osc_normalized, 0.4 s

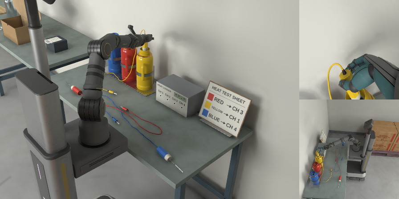R 649 341 336, 46 80 -38, 87 -49 2, 24, tips 14 20 104, 18 57 105, 3 58 105. Base. Camera -561 -1078 1083, 56 64 -53, 75 -66 1

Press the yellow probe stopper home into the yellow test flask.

[0.002, 0.002, -0.203, 0.000, 0.000, 0.000, 0.77, 0.000, 0.008, -0.007, -0.001, -0.007, -0.006, 0.006, -0.007, -0.001, 0.000, 0.000, 0.000]
